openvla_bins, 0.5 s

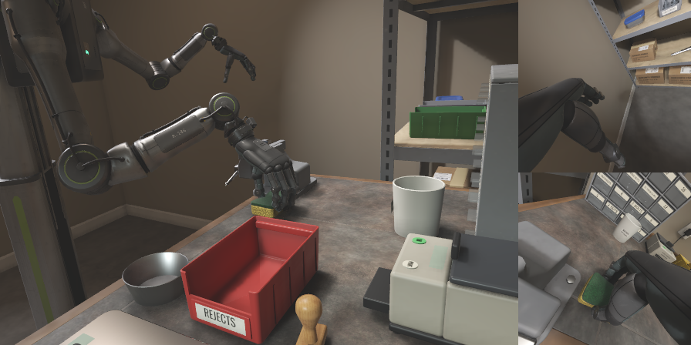R 40 68 872, 8 96 28, 85 8 -52, 49, tips 18 20 149, 25 87 150, 5 87 149, -15 82 145, -33 83 130. L -94 -449 1718, 8 96 28, -97 14 -20, 114, tips 18 13 147, 25 -124 148, 5 -124 149, -15 -125 145, -33 -123 122. Camera 337, -8 -96 -28

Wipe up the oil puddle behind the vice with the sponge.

150 134 98 128 128 128 77 128 128 128 128 128 128 128 128 128 128 128 128 128 128 128 128 128 129 128 128 128 255 128 128 128 128 128 128 128 128 128 128 128 128 128 128 128
